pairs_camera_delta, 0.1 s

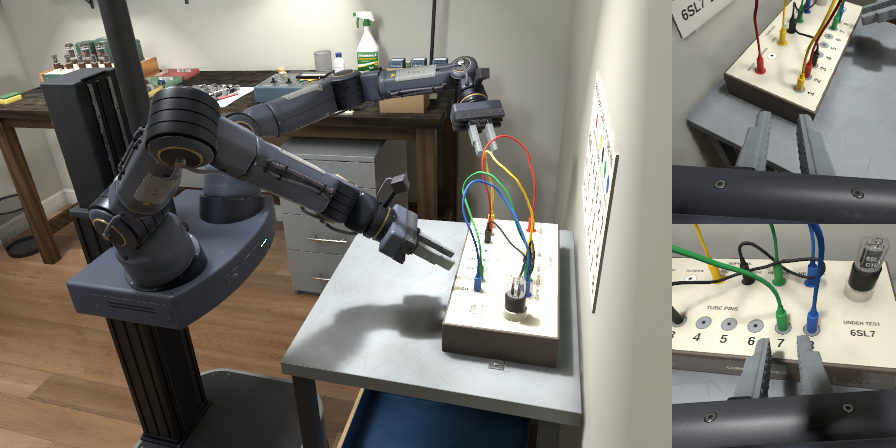R 196 60 1022, 88 47 10, -15 47 -87, 22. L 334 -166 1275, 10 87 -49, -99 10 -2, 22. Base. Camera 1492, -9 -88 -47

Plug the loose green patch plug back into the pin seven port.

R: position x=-45 y=-19 z=-7 rotation rx=+0.0 ry=-3.4 rz=-1.2 | L: position x=+0 y=+0 z=+0 rotation rx=+0.0 ry=-0.1 rz=+0.0 | base forward=+0 left=+0 turn_left=+0.0
